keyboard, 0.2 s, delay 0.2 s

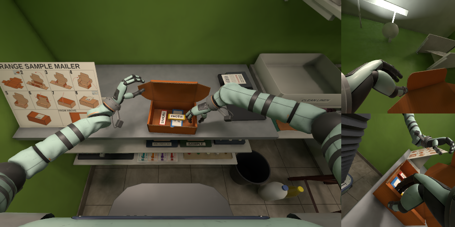R 112 586 370, -4 100 0, -100 -4 4, 29, tips 13 18 104, 17 60 105, 4 60 105. L -112 424 428, 83 23 50, -1 91 -41, 22, tips 12 -22 105, 18 -57 105, 3 -57 105. Base. Head 0 54. Camera 1526, 0 82 57, 100 0 0

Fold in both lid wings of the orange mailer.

R> d4 r16 w2 k2 e5 j3 x8 thumb 0 6 -1 index 0 -4 -1 middle 0 -1 0 L> a32 f6 w6 k5 q2 l1
